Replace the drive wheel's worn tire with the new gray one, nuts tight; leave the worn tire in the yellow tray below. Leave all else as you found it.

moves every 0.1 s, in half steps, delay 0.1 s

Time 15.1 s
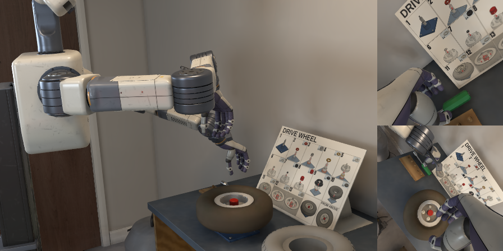C513 R509588606477594475565534568039t515519625i521574626m504574626r488574622l472576609e497540518 L537647679500600500411500455043t515482624i521424625m504424625r488423622l473422609e442576703

L516558508
L518572509
L516576508
L511570505
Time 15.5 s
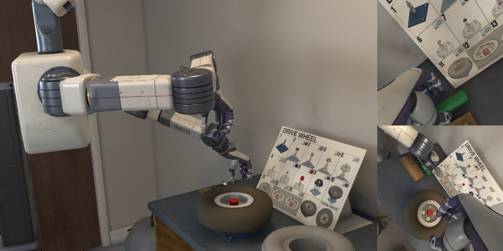C513 R509588606477594475565534568039t515519625i521574626m504574626r488574622l472576609e497540519 L540661681500600500411500455043t515482624i521424625m504424625r488423622l473422609e445582696

L506556501e511518466
L500546500
L500530500
L500518500
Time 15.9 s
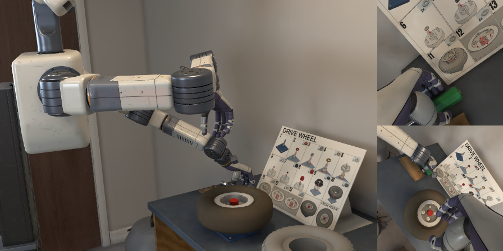C513 R509588606477594475565534568039t515519625i521574626m504574626r488574622l472576609e497540519 L540671681500600500411500455043t515482624i521424625m504424625r488423622l473422609e446585690

L500508500
hold
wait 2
Lt500502500
L500500500t500494500i500506500m500506500r500506500l500507500
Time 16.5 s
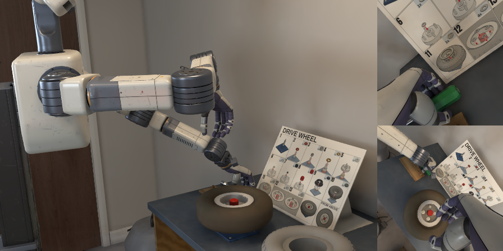C513 R509588606477594475565534568039t515519625i521574626m504574626r488574622l472576609e497540518 L541671681500600500411500455042t515481624i521424625m504424625r488423622l473422609e446586689

Lt500489500i500512500m500512500r500512500l500512500
Li500511500m500511500r500511500l500506500
Lt501489498i500505499m500503499r500506500l500504500
Lt502473490i499512496m500505497r500504499l500502500
